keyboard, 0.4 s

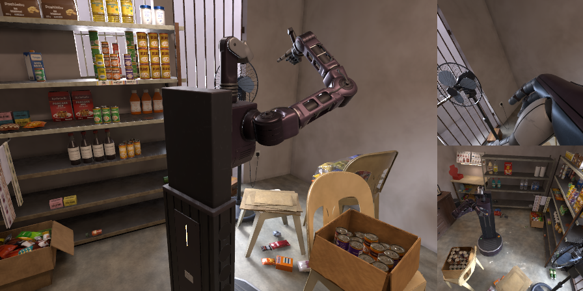R 310 -21 1282, -59 47 66, 72 -6 69, 39, tips 13 4 105, 13 74 106, 5 37 62, -8 34 55, -18 33 50. Base. Camera 1348, 0 30 95, 100 1 0

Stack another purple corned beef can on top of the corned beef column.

> d17 f50 w20 i6 q6 x1
